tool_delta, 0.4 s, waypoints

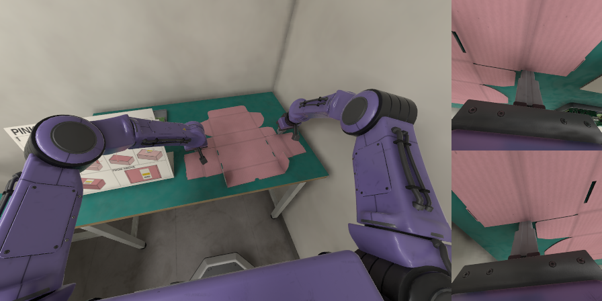R 282 606 605, -10 93 36, -96 0 -26, 0. L -138 605 490, -12 90 43, -96 0 -27, 0. Base. Head -9 52. Camera 1422, 0 79 62, 100 0 0

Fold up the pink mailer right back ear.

R545519482498500495501 L564519469497500495501 B500500500
